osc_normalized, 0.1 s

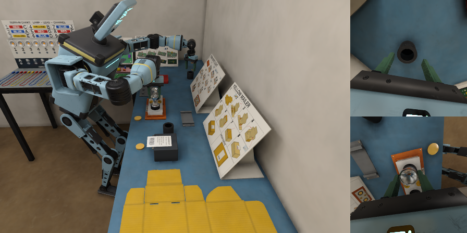R 441 -71 139, 0 -1 -100, -96 -27 0, 47. L 568 587 85, 0 1 -100, -87 50 0, 73. Base. Camera 768 -1100 700, -16 82 -55, 98 20 1

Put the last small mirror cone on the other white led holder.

[-0.003, 0.007, -0.011, 0.000, 0.000, 0.000, 0.18, 0.000, 0.000, 0.000, 0.000, 0.000, 0.000, -0.32, 0.000, 0.000, 0.000]
